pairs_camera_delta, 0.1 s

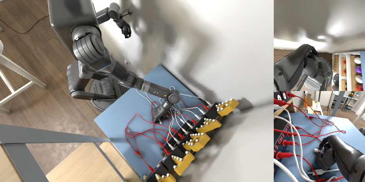R 158 211 936, 13 69 71, -94 32 -14, 0, tips 18 35 106, 20 56 107, 6 44 64, -10 41 57, -21 41 52. L -62 -405 1038, 19 84 51, -31 55 -78, 8, tips 18 -31 106, 18 -63 108, 7 -44 74, -10 -41 66, -21 -39 60. Base. Camera 940, 3 -35 -94

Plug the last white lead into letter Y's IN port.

R: position x=+0 y=-1 z=-2 rotation rx=+0.1 ry=+0.0 rz=-0.1 thumb thumb_x=+1 thumb_y=+6 thumb_z=-3 index index_x=+0 index_y=-7 index_z=-4 middle middle_x=+0 middle_y=+0 middle_z=-1 ring ring_x=-1 ring_y=+1 ring_z=-1 little little_x=+0 little_y=+0 little_z=-1 | L: position x=+0 y=+0 z=+0 grip=+1 thumb thumb_x=+1 thumb_y=+0 thumb_z=+0 index index_x=+0 index_y=-1 index_z=+0 middle middle_x=+0 middle_y=+1 middle_z=+0 ring ring_x=+0 ring_y=+0 ring_z=-1 little little_x=+0 little_y=+0 little_z=+0 | base forward=+0 left=+0 turn_left=+0.0
